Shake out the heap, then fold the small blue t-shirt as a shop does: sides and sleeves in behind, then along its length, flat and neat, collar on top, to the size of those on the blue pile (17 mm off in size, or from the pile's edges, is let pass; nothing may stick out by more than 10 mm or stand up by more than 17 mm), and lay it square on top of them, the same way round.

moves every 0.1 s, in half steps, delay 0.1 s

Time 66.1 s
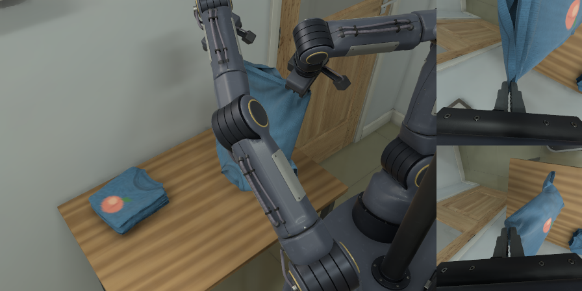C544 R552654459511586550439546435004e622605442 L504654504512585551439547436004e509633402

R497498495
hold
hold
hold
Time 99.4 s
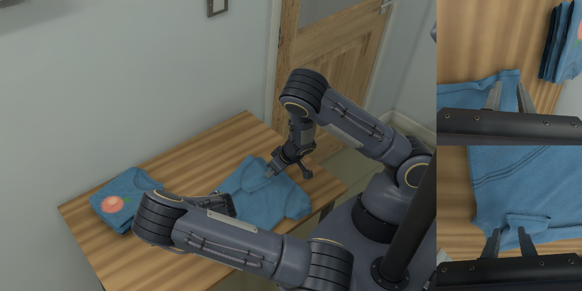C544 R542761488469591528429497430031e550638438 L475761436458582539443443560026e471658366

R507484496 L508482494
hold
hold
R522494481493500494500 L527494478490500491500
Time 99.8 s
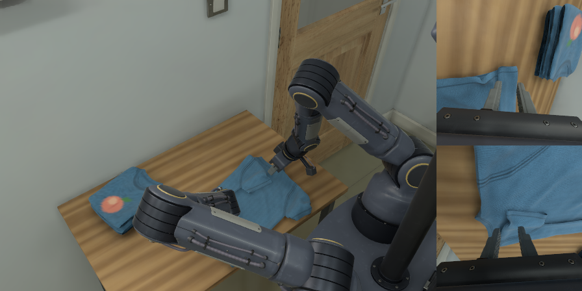C544 R542759487469591528429497430031e552636438 L475759435458582539443443560026e471656365

R542490462487498486500 L549488457482498481500
R554486455484498483500 L560486448478498475500
R552488454484498481500e571450553 L560488448478498475500
R550488456484498481500e586454571 L557488449478498475500
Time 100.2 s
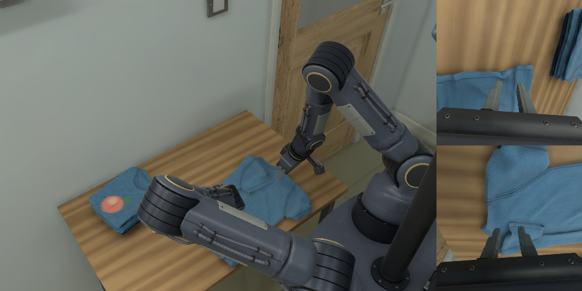C544 R552757479479596518429498429031e563626445 L486757426471592526435461566026e476646364

R550488456484496483500e610464605 L557488449478498475500
R549488457486496484500e626478622 L557486449478496475500
R551486458486498484500e616494600 L560486448478496475500
R551484456484498483500e589502568 L560486446478498475500
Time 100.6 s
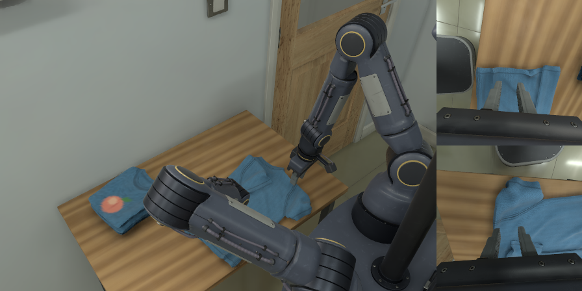C544 R562754470491599508431500428031e587620465 L498754415488599511429484568026e480639361

R551486452482496483500e563502542 L558486447478498475500
R535492464487498486500e535504524 L542490462484498481500
Re509504511
R503500497
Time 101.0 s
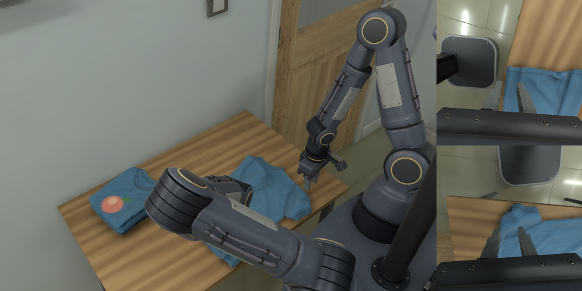C544 R569752463500600499431500427031e595620471 L506752407500600500427500568026e480638359

hold
hold
hold
R501502496500484500500 L502504499
R502504494500468500500 L502508499
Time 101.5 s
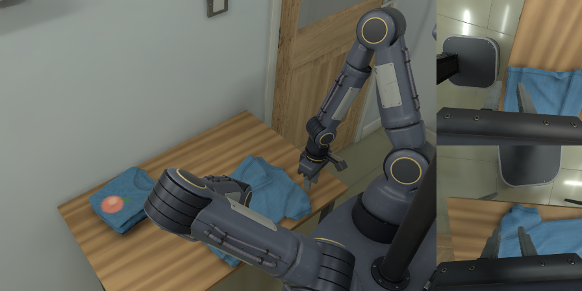C544 R569753463500600499432500427031e595621471 L506752407500600500427500568026e480639359

R504506493500462500500 L502512501
R504506493499462502500 L502512501
R502506494499462502500 L502510501
R502506494500462500500 L502510501
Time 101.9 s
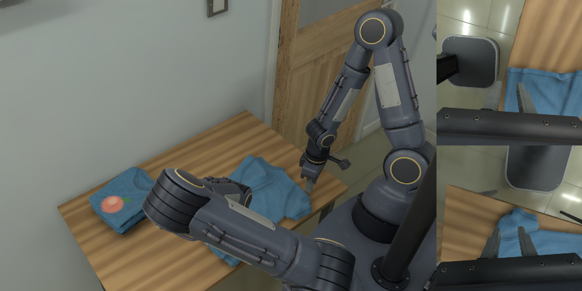C544 R569754462500600499454499411031e594622473 L506755408500600500427501568026e479640361

R502508492500462500500 L502510501
R502506492500462500500 L502510499
R504506493500462500500 L502510499
R504506495502462501500 L502510499
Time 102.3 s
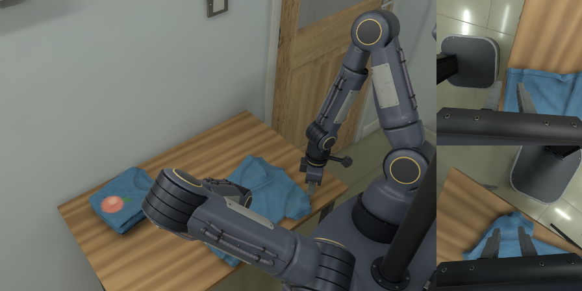C544 R569755461500600499478499402031e593623474 L506757408500600500427500568026e478642362

R504506495500462500500 L502512501
R504506493500462500500 L500512500
R504506493500462500500 L502510501
R502506492500462500500 L502510501
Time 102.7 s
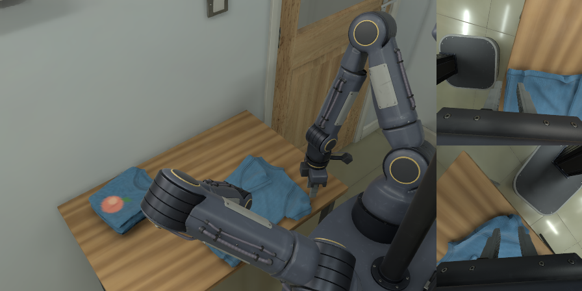C544 R569757460500600499509499400031e591625475 L506760408500600500427501568026e477644364

R502506492500462500500 L502510501
R502506492500464500500 L502510501
R502506492500462500500 L502510499e491514502
R504506495500462500500 L502510499
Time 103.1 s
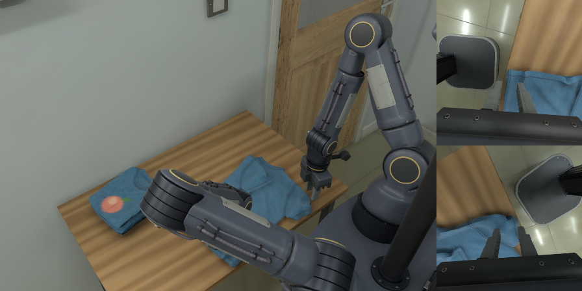C544 R570758458501600499536499407031e589626476 L506762408500600500427500568026e476646365

R504508495500462500500 L502512499
R504510495500464500500 L500512500
R502520492500472500500 L500516500
R502530492499480502500 L502522501
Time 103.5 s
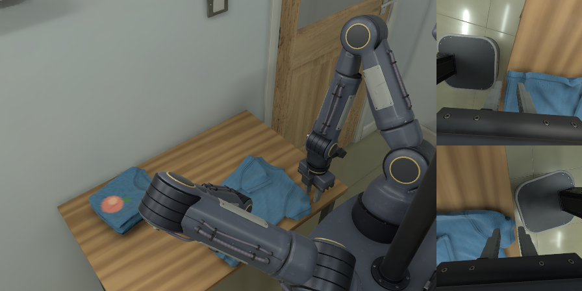C544 R570761457501600499560499420031e586629477 L506765408500600500427500568026e475649367

R502536494501484502500 L502524499
R504538495502486501500 L502524499
R502540494500486500500 L502526499
R502538494500486500500 L502524499
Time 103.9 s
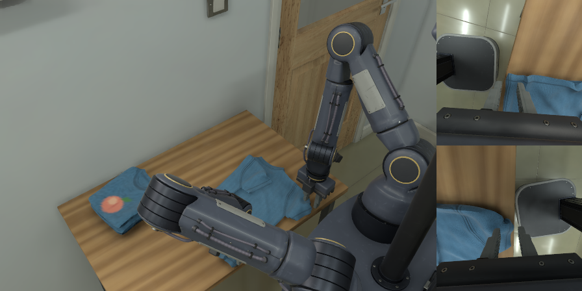C544 R570767456501600500568499427031e581635480 L506770408500600500427501568026e473652369

R501528496500490500500 L501518498
R502520499 L500514500
R502514499 L502512501
R502514499 L502512499
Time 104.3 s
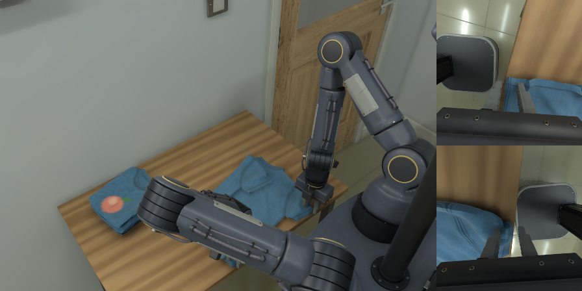C544 R570774456501600500573499432031e578643485 L506774408500600500427500568026e472656371

R500514500 L501512498
R501514498 L501512498
R502510499
hold
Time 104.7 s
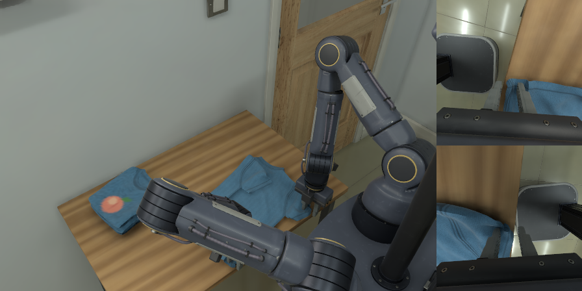C544 R570777456501600500573499432031e577647488 L506777408500600500427501568026e472658372

hold
hold
R502502501500500500497 L500502500500500500497
hold
R500502500500500500496
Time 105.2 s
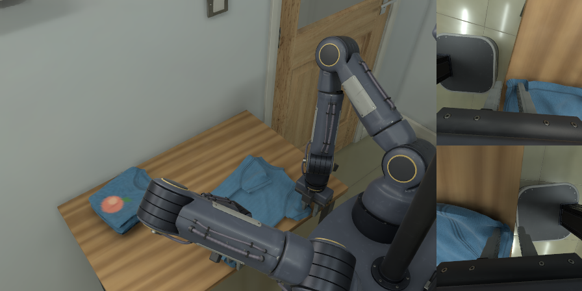C544 R570777456500600500573500432028e578648488 L506777408500600500427500568026e472658372

R500502500 L500500500500500500496
R500502500498500499497
R499502502 L500502500498500499497
R500502500500500500497
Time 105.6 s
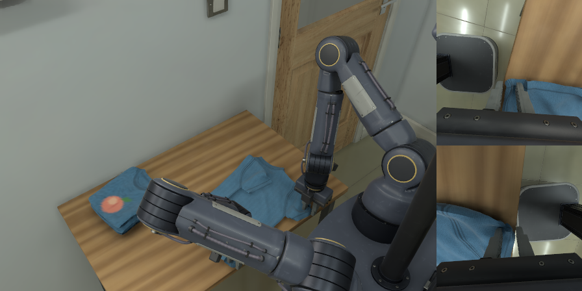C544 R570777456500600500573500432024e578647488 L506777409500600500427500568019e472658372

R500502500 L500500500500500500497
R500502500500500500497 L499502502
L500502500500500500497
R500502500498500499497
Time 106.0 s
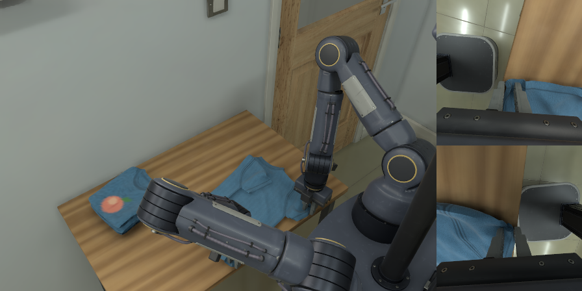C544 R569777456500600500573500432018e578647488 L506777409500600500427500568013e472658372

R499502502 L500502500500500500497
R500502500500500500497
R500502500 L501500498500500500497
R502502501500500500497
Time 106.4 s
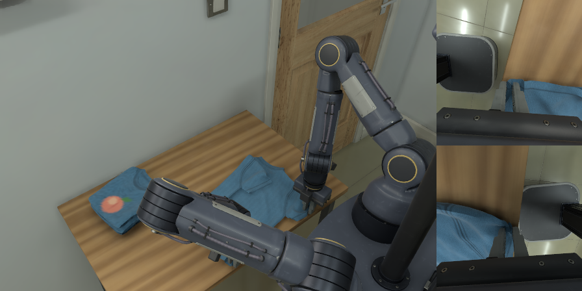C544 R569777457500600500573500432012e577647487 L505777409500600500427500568006e472658372

L502502499498500499497
R502502499500500500497
L502502499500500500500
hold
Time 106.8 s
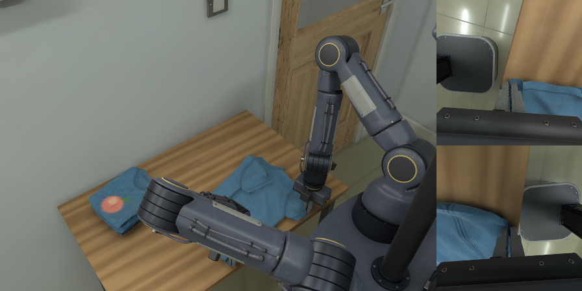C544 R569777457500600500573500432004e577647487 L505777409500600500427500568002e472658372

hold
R502502499499500498497 L502502499500500500504
hold
hold
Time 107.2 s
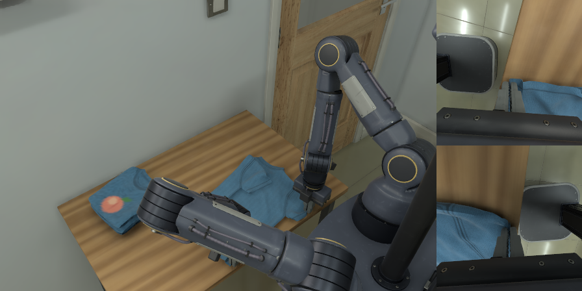C544 R569777457501600500573499432003e577646486 L505777409500600500427500568002e472658372

hold
hold
R502502499500500500504
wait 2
R499488502 L500494500
R496472505 L500488500
R495462505 L498484501
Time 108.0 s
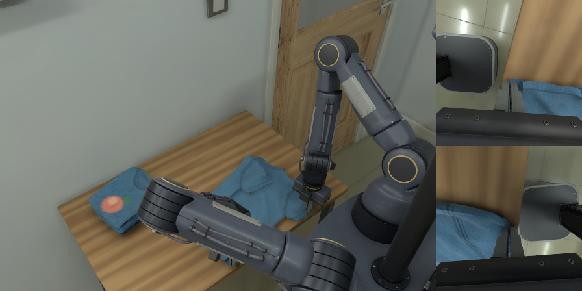C544 R568775458501600500573499432004e577642484 L505776409500600500427500568002e472657372

R495462505 L498484501
R489462509 L497484503
R484464512 L497486503
R482464514 L495488505500498500500
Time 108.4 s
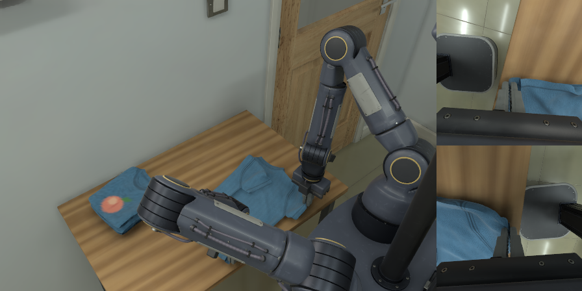C544 R566767459501600500573499432004e578632475 L504773410500600500427500568002e473654371

R484466512 L495488505
R486466515 L496488505
R484466514500498500500 L495488503
R481470516498498499500 L495490505499500498500
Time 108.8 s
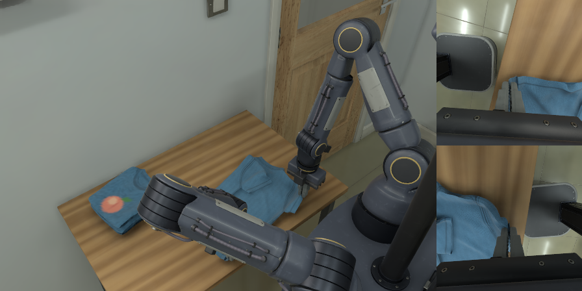C544 R562760463501600500573499432004e588628477 L503771411500600500427500568002e473653370

R479474517497498497500 L493492504497500497500
R478476519495500495500 L492492506495498496500
R476478518495500495500 L493492504495498495500
R476478518495500496500 L495492505495500495500
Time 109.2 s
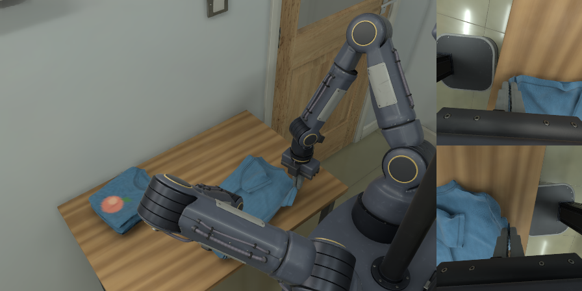C544 R558754466504600497574495432004e594628480 L501769412503600497426504567002e473652368

R478480519495498496500 L495492505495500495500
R478484519495498495500 L494492507495498495500
R476490520495500495500 L495494505493498494500
R476494518493500494500 L493496504493500494500
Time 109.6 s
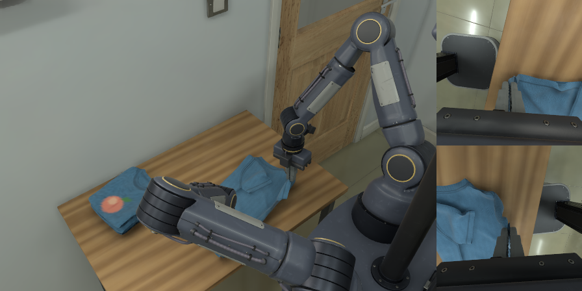C544 R553751470507600494574491433004e595630482 L500768414506600494426509567002e473653368

R478494521493498494500 L495496505493500494500
R478494519494498492500 L495496505494498492500
R478494519494500492500 L495498505494498492500
R476500518494500492500 L493500504494500492500
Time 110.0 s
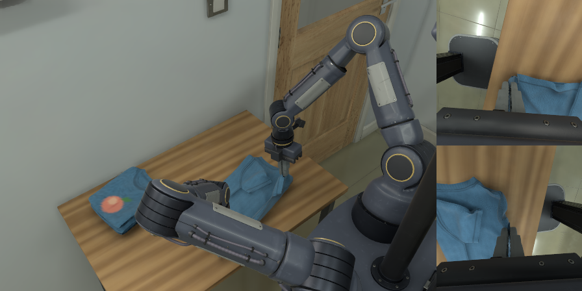C544 R548750475512599489574483435004e593635486 L498767415512599489426516565002e472656368

R478506519494500492500 L495500505491500493500
R479510517494498492500 L495500505491500493500
R479510517493498494500 L496500505492500492500
R478508519491500493500 L496502505492498492500
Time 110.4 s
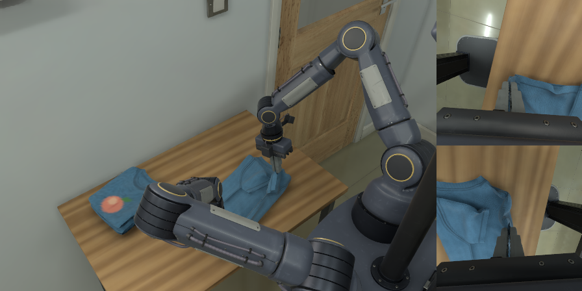C544 R543751479518597485573477436004e589639488 L497767416516597484427523564002e471658369

R480508519492500492500 L496502505494498492500
R481514518492500492500 L496504505494500492500
R479520515494498492500 L495506503492500492500
R479524515494498492500 L493506504491500493500
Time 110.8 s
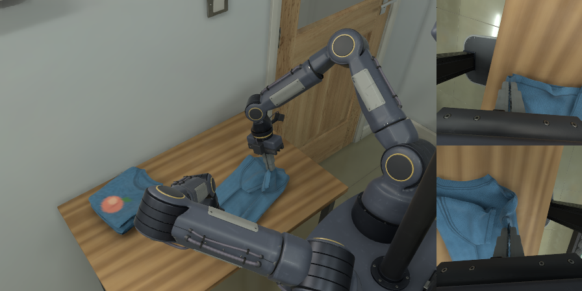C544 R538754483524595478571468438004e583648492 L496768417523595479429532562002e470664371

R479522515493500494500 L495506505491498493500
R481522518491500493500 L495506505492498492500
R481522518494500492500 L495506503494500492500
R484526514494498492500 L495506503493500494500
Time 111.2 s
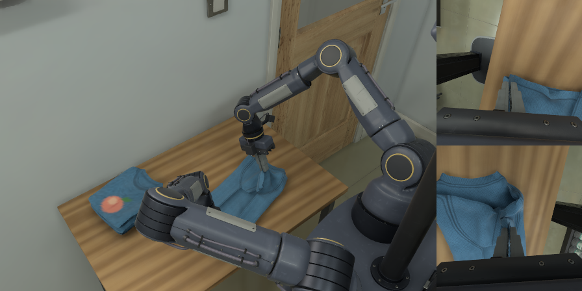C544 R534758486528592474570461440004e579655493 L494769419528592474430539560002e469667373

R485526510493498494500 L497506503493500494500
R487528511493500494500 L497506503493500494500
R486528513493500494500 L497506503493498494500
R484526512493500494500 L498506501493498494500
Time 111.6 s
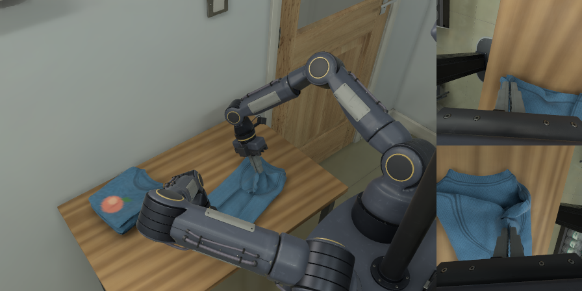C544 R530765490534589469568454443003e571668493 L493771420533589469432546557002e469672376

R487524511495500495500 L498506501493500494500
R493516504 L499504502495500495500
L500500500
R501498498500498500500
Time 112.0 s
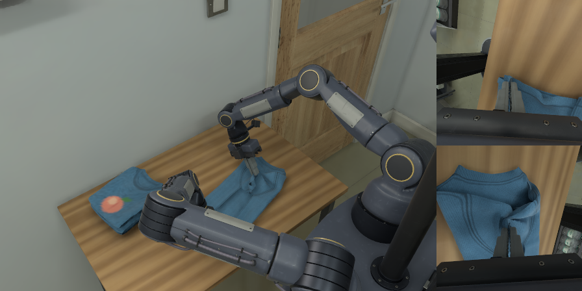C544 R527769492537586466566450444003e568674493 L492772420537586466433550555002e469674378

hold
hold
R500502506498500499500 L498500501
R501504511497500497500 L495500505498500499500
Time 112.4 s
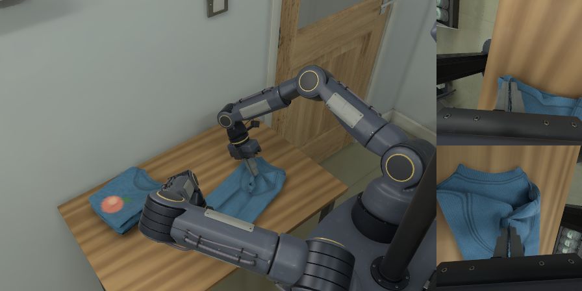C544 R527769492537586466567450445003e568675492 L492772420537586466434551555002e469675378

R503506513 L492502506497500497500
R501506513499500498500 L492502506e498522506
R501504513499500498500 L492502506499500498500e499520504
R501504513499500498500 L492504506499500498500
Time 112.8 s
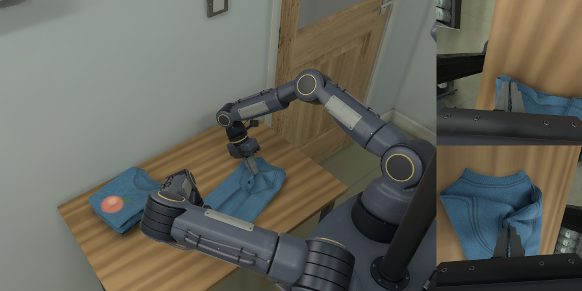C544 R527770494539585465566448446003e567678492 L491773421538585464434552554002e469677379

R503506513499500498500 L492502506497500497500
R501504513499500498500 L492502506
R502504507499500498500
hold
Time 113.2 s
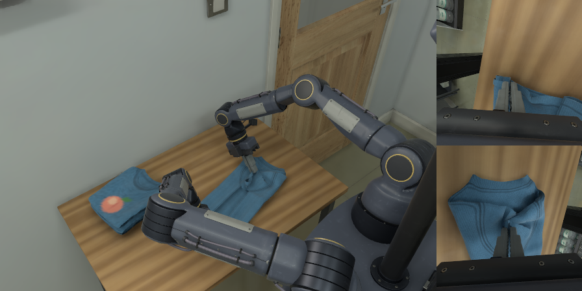C544 R527772497540584463565445447003e565683492 L488774423540584463435554553002e469680381

hold
L501498498
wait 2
R505500497
R507502496 L502500499
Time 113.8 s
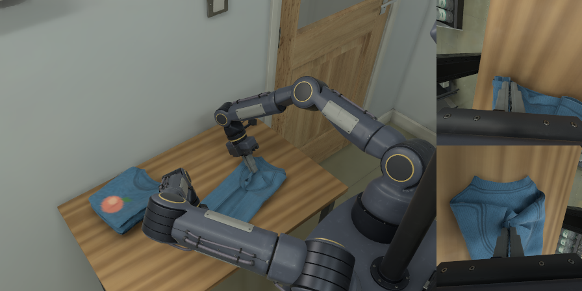C544 R527772498541584463565445447003e565683492 L488774423540584463435554553002e469680380

R509504496 L502502499
R507504498
R505504497
hold
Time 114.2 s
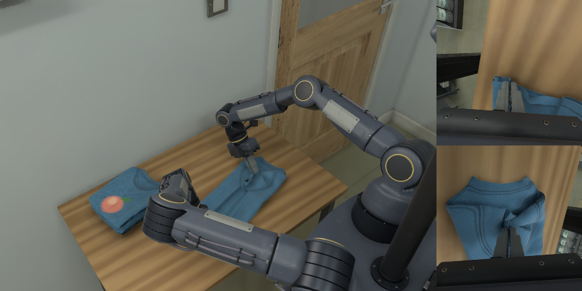C544 R528773497540584463565445447003e566682492 L488774423540584463435554553002e469680381

hold
hold
R502496499500500500525 L501498498500500500523
L501496498
R502496499
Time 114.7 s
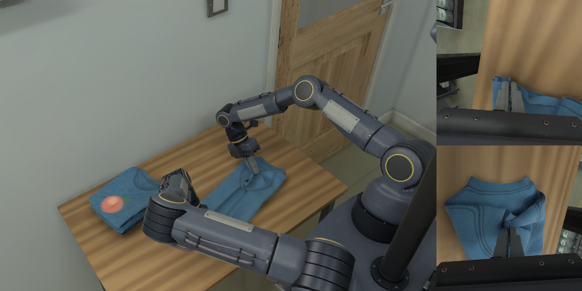C544 R528773497541584463564445447003e566682492 L488774423540584463435554553002e469680380

R502494501 L502494501
R499490502 L499490502
R497486503 L497484503
R492472508 L492472508
